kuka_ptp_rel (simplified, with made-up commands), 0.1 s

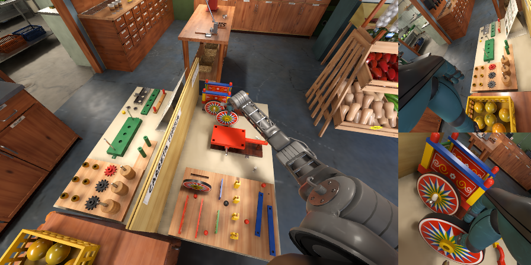R joints 9 43 10 74 18 -63 38, 516 -670 1013, 1 1 -100, 63 -78 0, 5, tips 17 34 124, 21 55 126, 4 53 125, -12 53 120. L joints 39 76 5 113 97 -98 2, 420 401 1453, 0 0 -100, -88 47 0, 96, tips 15 12 123, 21 -106 124, 4 -106 125, -13 -107 122. Torso joints 640. Base. Head -48 55. Camera 209 -53 1714, 39 -43 -81, -74 -67 0

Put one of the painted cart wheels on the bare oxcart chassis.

R: PTP_REL {A1 0.07, A2 -0.83, A3 -0.03, A4 -1.03, A5 -2.03, A6 0.19, A7 2.42}
R: GRIP(0.0)
L: PTP_REL {A1 -0.13, A2 -0.01, A3 0.13, A4 0.05, A5 0.00, A6 -0.01, A7 0.03}
